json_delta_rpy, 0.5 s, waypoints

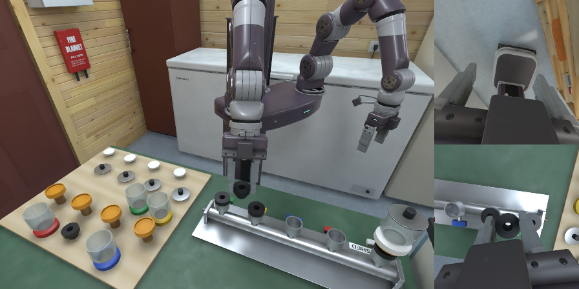R 387 -427 168, 27 -21 -94, -59 -80 1, 39. L 392 133 95, 0 0 -100, 0 -100 0, 94. Base. Camera 696 -672 537, -72 42 -54, 51 86 -2

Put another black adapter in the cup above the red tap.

{"right": {"position": {"x": 145.9, "y": 106.6, "z": -17.1}, "rotation": {"roll": 0.5, "pitch": -0.4, "yaw": 19.9}, "grip": 0.31}, "left": {"position": {"x": 0.2, "y": 0.1, "z": -0.2}, "rotation": {"roll": -0.1, "pitch": 0.1, "yaw": 0.0}}, "base": {"forward": 0.1, "left": 0.1, "turn_left": 0.0}}
